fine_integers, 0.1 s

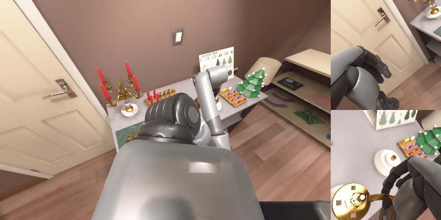R -127 -560 221, 13 18 -98, -52 -83 -22, 0, tips 16 34 107, 24 52 109, 6 45 63, -14 43 56. L 509 102 411, 2 -1 -100, -48 88 -1, 39, tips 17 -19 124, 26 -75 125, 6 -75 125, -13 -40 67. Base. Head -84 50. Camera 58 -77 690, 7 -64 -77, -99 -10 0
-12732,-55975,22139,-28163,8147,-1118,0,1562,3384,10684,2433,5159,10915,560,4490,6331,-1357,4296,5623,50885,10171,41069,-7780,30287,-183,3940,1726,-1878,12372,2605,-7463,12475,560,-7472,12491,-1312,-4033,6658,0,0,0,-14662,8733

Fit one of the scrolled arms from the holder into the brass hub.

-12730,-55976,21832,-28159,8148,-1097,0,2365,5392,9574,2235,3287,9414,560,4501,6280,-1338,4306,5624,50891,10187,41042,-7780,30290,-180,3948,1732,-1887,12373,2621,-7467,12473,560,-7477,12487,-1322,-4053,6659,17,-1,2,-14660,8733
